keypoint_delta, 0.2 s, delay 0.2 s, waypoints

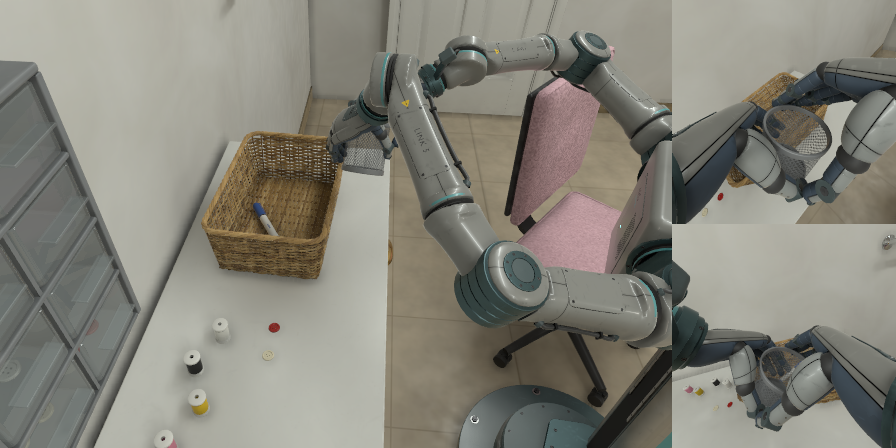R 65 515 815, -44 59 -67, -86 -5 51, 93, tips 15 -10 122, 21 104 119, 4 105 123, -12 105 119, -28 102 98. L 55 549 799, 28 94 21, 88 -17 -44, 75, tips 15 -1 123, 21 -94 122, 4 -89 123, -13 -88 120, -27 -89 104. Camera 1586, 0 68 73, 100 0 0

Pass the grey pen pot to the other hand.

R500500500487499508513500493t500514500i500500500m500486500r500487500l500491505 L500500500486502507514497493t503476498i500509502m500505500r501500500l500499500
